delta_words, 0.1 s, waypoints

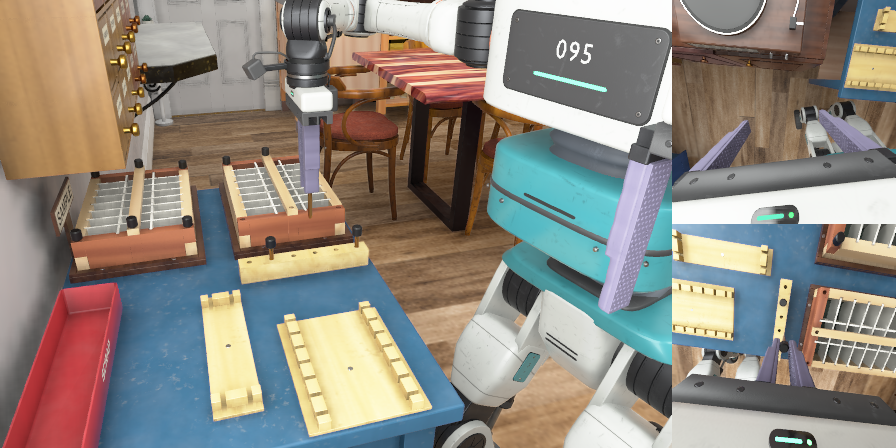R -44 358 827, 0 100 -1, -27 1 96, 17. L 246 234 269, 0 100 0, -49 0 87, 128. Base. Camera 1263, 0 47 88, 100 0 0

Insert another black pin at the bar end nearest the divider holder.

R left 35 up 5 away 65 tipaway 0 close 9 L right 1 B500500500
